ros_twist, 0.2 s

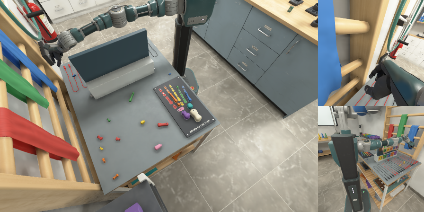R 271 -934 994, 22 -37 -90, -72 -69 11, 12, tips 15 27 124, 15 66 126, 7 43 74, -10 40 66, -22 39 59. Base. Camera 1076 -414 1692, -48 7 -88, 18 98 -2

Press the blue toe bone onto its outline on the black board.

twist: {linear: {x: -0.120, y: -0.008, z: -0.253}, angular: {x: -0.19, y: -0.35, z: -0.63}}
gripper: {position: 0.012}
thumb: {thumb_x: 0.000, thumb_y: 0.000, thumb_z: 0.000}
index: {index_x: 0.000, index_y: 0.000, index_z: 0.000}
middle: {middle_x: 0.000, middle_y: 0.000, middle_z: 0.000}
ring: {ring_x: 0.000, ring_y: 0.000, ring_z: 0.000}
little: {little_x: 0.000, little_y: 0.000, little_z: 0.000}
cmd_vel: {linear: {x: 0.000, y: 0.000}, angular: {z: 0.00}}
